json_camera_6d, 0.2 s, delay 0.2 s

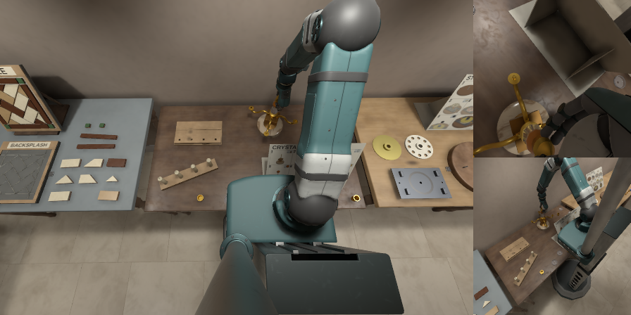R 201 -281 881, -10 -25 96, 13 96 27, 24, tips 15 27 124, 23 64 125, 5 67 126. Base. Head 0 69. Camera 988, 0 -36 -93
{"arm": {"position": [0.201, -0.281, 0.881], "rotation": [0.987, -0.150, 0.061, 0.129, 0.955, 0.266], "gripper": 0.024, "thumb": [0.015, 0.027, 0.124], "index": [0.023, 0.064, 0.125], "middle": [0.005, 0.067, 0.126]}, "base": [0.000, 0.000, 0.000], "head": [0.000, 1.200]}

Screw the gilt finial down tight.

{"arm": {"position": [0.200, -0.281, 0.882], "rotation": [0.988, -0.142, 0.056, 0.122, 0.953, 0.276], "gripper": 0.025, "thumb": [0.015, 0.025, 0.124], "index": [0.024, 0.066, 0.125], "middle": [0.005, 0.070, 0.126]}, "base": [0.000, 0.000, 0.000], "head": [0.000, 1.198]}
